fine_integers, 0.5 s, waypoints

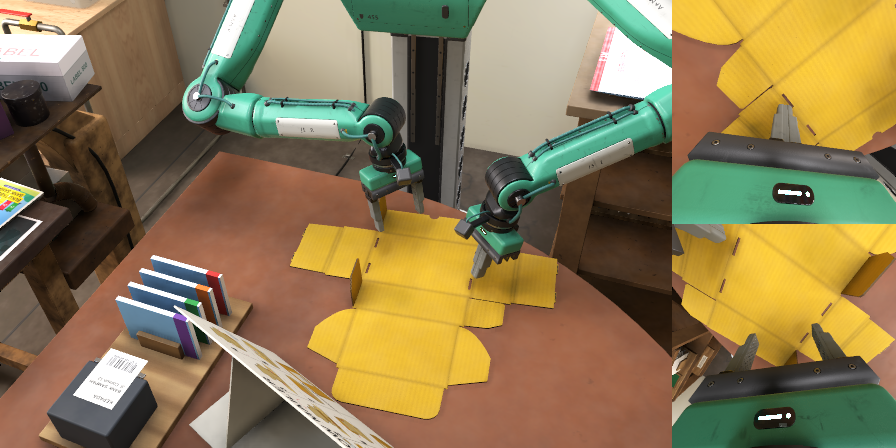R 424 45 99, 6 16 -99, 68 -73 -8, 80. L 484 212 44, 7 -18 -98, -73 -68 7, 0. Base. Camera 1429 283 1011, -70 -26 -67, -29 96 -7
42439,4474,9921,-28034,-10963,-1718,7954,48440,21182,4416,27517,-11881,2114,0,0,0,0

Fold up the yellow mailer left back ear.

44458,4930,4665,-22286,-18506,-3183,8011,53310,27753,4407,31083,-2300,474,0,5,10,5
